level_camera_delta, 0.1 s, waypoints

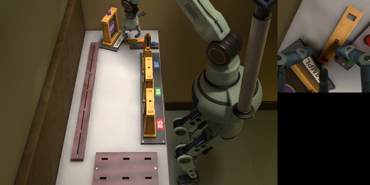R -52 1035 1364, -2 98 22, 9 22 -97, 48, tips 0 -32 147, 28 16 146, -27 16 146. Base. Camera 1095, 0 75 66, 100 1 0

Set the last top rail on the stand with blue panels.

R502520511502496500501t500500500i500500500m500500500 B500500500
